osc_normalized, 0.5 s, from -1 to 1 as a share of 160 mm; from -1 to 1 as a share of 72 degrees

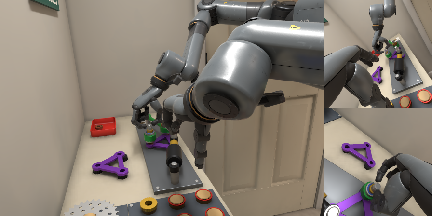R 576 -158 88, -8 4 -100, 99 8 -8, 9, tips 17 27 108, 25 61 109, 6 44 68, -13 41 61. L 515 150 181, 8 -32 -94, -25 91 -33, 96, tips 17 13 122, 29 -106 123, 6 -107 125, -13 -40 67. Base. Camera 602 582 395, -10 -95 -31, -99 12 -5

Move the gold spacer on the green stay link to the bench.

[-0.306, -0.287, 0.199, 0.055, -0.045, 0.004, 0.79, 0.000, 0.009, -0.001, 0.000, 0.010, -0.001, 0.000, -0.001, 0.040, 0.001, -0.002, 0.031, 0.000, 0.000, 0.000, 0.000, 0.000, 0.000, -1.00, 0.000, 0.000, 0.000, 0.000, 0.000, 0.000, 0.000, 0.000, 0.000, 0.000, 0.000, 0.000, -0.001, 0.000, 0.001]
